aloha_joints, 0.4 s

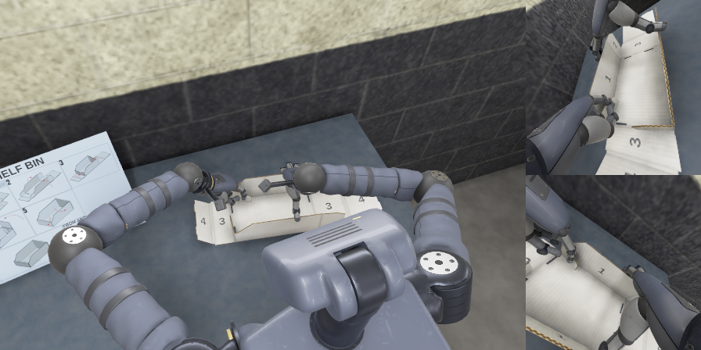R joints 62 39 -70 120 40 -97 80, 492 -126 76, -10 2 -99, 98 -17 -10, 96, tips 15 -37 105, 21 130 107, 4 131 108, -12 131 104, -31 125 83. L joints 92 31 -109 91 97 -40 -11, 551 50 47, -3 8 -100, -40 91 9, 0, tips 33 -78 95, 29 -106 122, 5 -41 64, -10 -37 59, -22 -37 55. Torso joints 642. Camera -96 170 1069, 56 -20 -80, -34 -94 0
[1.599, 0.542, -1.898, 1.584, 1.692, -0.706, -0.186, 0.00, 0.033, -0.078, 0.095, 0.029, -0.106, 0.122, 0.005, -0.041, 0.064, -0.010, -0.037, 0.059, -0.022, -0.037, 0.055, 1.078, 0.676, -1.216, 2.087, 0.705, -1.701, 1.393, 1.00, 0.015, -0.037, 0.105, 0.021, 0.130, 0.107, 0.004, 0.131, 0.108, -0.012, 0.131, 0.104, -0.031, 0.125, 0.083, 0.642]

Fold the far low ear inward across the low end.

[1.629, 0.599, -1.869, 1.631, 1.725, -0.751, -0.215, 0.00, 0.033, -0.078, 0.095, 0.029, -0.108, 0.122, 0.005, -0.040, 0.064, -0.010, -0.037, 0.059, -0.022, -0.037, 0.055, 1.062, 0.680, -1.235, 2.088, 0.671, -1.686, 1.399, 1.00, 0.014, -0.031, 0.110, 0.020, 0.126, 0.109, 0.004, 0.131, 0.108, -0.012, 0.131, 0.104, -0.030, 0.126, 0.083, 0.642]
